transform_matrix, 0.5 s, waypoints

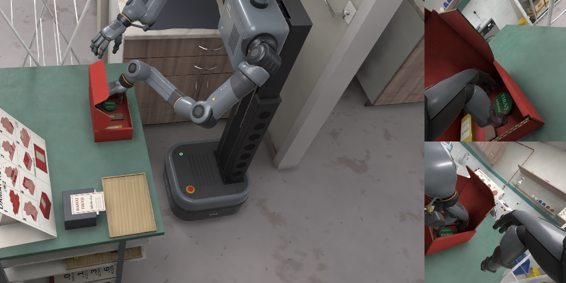R 576 -159 181, 28 18 -94, 79 52 34, 76, tips 17 0 124, 28 91 125, 6 93 125, -17 92 121. L 582 -7 39, 2 7 -100, -100 1 -2, 61, tips 17 -8 124, 27 -85 124, 6 -85 125, -16 -84 121. Base. Camera 783 1263 1580, -31 -52 -79, -95 25 20
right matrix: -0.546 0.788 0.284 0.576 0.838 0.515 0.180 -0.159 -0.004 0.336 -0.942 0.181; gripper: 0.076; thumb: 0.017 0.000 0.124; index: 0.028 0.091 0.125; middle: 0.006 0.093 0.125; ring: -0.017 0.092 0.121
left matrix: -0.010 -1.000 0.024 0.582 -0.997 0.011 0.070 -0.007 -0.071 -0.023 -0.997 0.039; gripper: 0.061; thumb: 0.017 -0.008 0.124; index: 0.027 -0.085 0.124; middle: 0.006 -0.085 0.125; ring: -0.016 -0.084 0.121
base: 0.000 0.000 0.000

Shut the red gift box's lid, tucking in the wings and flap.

right matrix: -0.497 0.775 0.391 0.650 0.868 0.443 0.227 -0.119 0.003 0.452 -0.892 0.209; gripper: 0.057; thumb: 0.017 0.009 0.124; index: 0.027 0.083 0.125; middle: 0.006 0.083 0.125; ring: -0.016 0.083 0.121
left matrix: -0.055 -0.998 0.012 0.548 -0.987 0.056 0.150 0.047 -0.151 -0.004 -0.989 0.106; gripper: 0.054; thumb: 0.017 -0.012 0.124; index: 0.027 -0.082 0.124; middle: 0.006 -0.081 0.124; ring: -0.016 -0.083 0.121
